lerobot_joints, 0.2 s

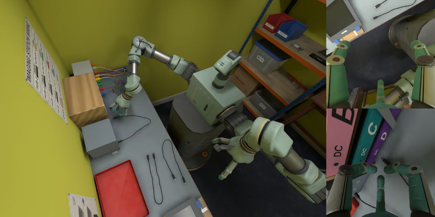R joints 117 45 -122 117 -135 75 65, 570 -247 872, 55 -6 -83, -82 10 -56, 18, tips 0 -17 133, 15 8 133, -15 9 132. L joints 154 63 -103 114 -114 161 -101, 270 335 1126, 0 0 -100, 0 -100 0, 142, tips 0 82 147, 71 -41 147, -71 -41 147. Torso joints 221. Base. Camera 630 328 1714, -34 -45 -82, -86 49 9
{"right_j1.pos": 116.6, "right_j2.pos": 45.2, "right_j3.pos": -122.2, "right_j4.pos": 116.6, "right_j5.pos": -135.5, "right_j6.pos": 74.6, "right_j7.pos": 64.7, "right_grip.pos": 13, "right_thumb_x.pos": 0.0, "right_thumb_y.pos": -17.3, "right_thumb_z.pos": 133.1, "right_index_x.pos": 14.6, "right_index_y.pos": 8.3, "right_index_z.pos": 132.8, "right_middle_x.pos": -14.6, "right_middle_y.pos": 8.8, "right_middle_z.pos": 132.4, "left_j1.pos": 154.3, "left_j2.pos": 63.0, "left_j3.pos": -102.8, "left_j4.pos": 114.3, "left_j5.pos": -114.1, "left_j6.pos": 160.8, "left_j7.pos": -101.4, "left_grip.pos": 100, "left_thumb_x.pos": 0.0, "left_thumb_y.pos": 82.0, "left_thumb_z.pos": 146.6, "left_index_x.pos": 71.1, "left_index_y.pos": -41.1, "left_index_z.pos": 146.5, "left_middle_x.pos": -71.1, "left_middle_y.pos": -41.0, "left_middle_z.pos": 146.5, "t1.pos": 220.9, "forward.pos": 0.0, "left.pos": 0.0, "turn_left.pos": 0.0}

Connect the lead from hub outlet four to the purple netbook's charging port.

{"right_j1.pos": 115.5, "right_j2.pos": 45.7, "right_j3.pos": -122.6, "right_j4.pos": 116.6, "right_j5.pos": -136.8, "right_j6.pos": 74.2, "right_j7.pos": 65.2, "right_grip.pos": 13, "right_thumb_x.pos": 0.0, "right_thumb_y.pos": -17.2, "right_thumb_z.pos": 132.7, "right_index_x.pos": 15.0, "right_index_y.pos": 8.5, "right_index_z.pos": 132.1, "right_middle_x.pos": -14.4, "right_middle_y.pos": 8.9, "right_middle_z.pos": 132.5, "left_j1.pos": 154.3, "left_j2.pos": 63.0, "left_j3.pos": -102.8, "left_j4.pos": 114.3, "left_j5.pos": -114.1, "left_j6.pos": 160.8, "left_j7.pos": -101.4, "left_grip.pos": 100, "left_thumb_x.pos": 0.0, "left_thumb_y.pos": 82.0, "left_thumb_z.pos": 146.6, "left_index_x.pos": 71.1, "left_index_y.pos": -41.1, "left_index_z.pos": 146.5, "left_middle_x.pos": -71.1, "left_middle_y.pos": -41.1, "left_middle_z.pos": 146.5, "t1.pos": 220.9, "forward.pos": 0.0, "left.pos": 0.0, "turn_left.pos": 0.0}
